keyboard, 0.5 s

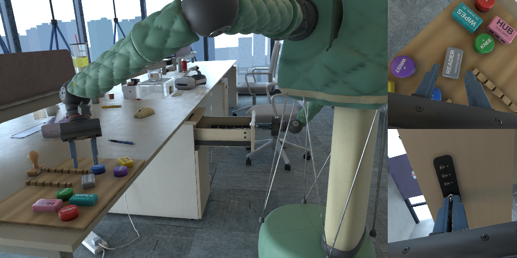R 370 535 1730, -98 0 21, 0 100 0, 4. L -328 323 783, 16 87 -46, -94 0 -33, 44. Base. Camera 1140, -2 29 96, 100 5 0

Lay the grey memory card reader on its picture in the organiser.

R> x4 L> f30 s1
